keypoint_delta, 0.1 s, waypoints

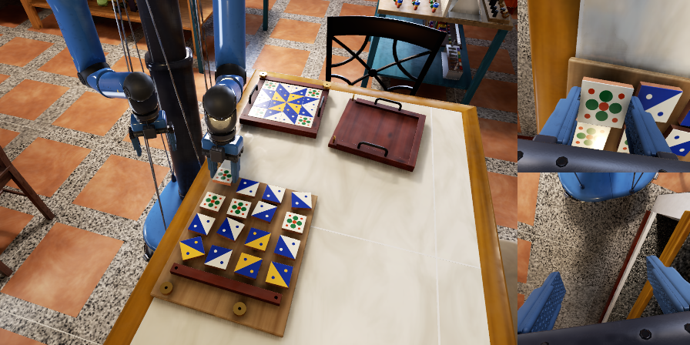R -309 771 794, 0 100 0, 98 0 21, 94. L -88 725 646, -1 99 -11, 96 -2 -28, 51. Base. Camera 1793, 0 74 67, 100 -1 0

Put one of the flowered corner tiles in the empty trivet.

R500500501 L514488510496498490508500487 B500500500
